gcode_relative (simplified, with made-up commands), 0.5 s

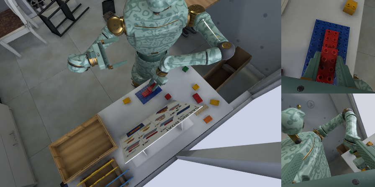R 426 -209 355, -26 96 -11, 94 22 -27, 110. L 500 -72 46, 30 -49 -82, -85 -52 -1, 31. Base. Camera 898 -127 942, -38 -2 -93, 11 99 -7

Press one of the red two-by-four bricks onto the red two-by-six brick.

T2 G91 G1 X-1.5 Y-1.2 Z11.7 A-1.0 B-0.7 C-0.1 S45.5
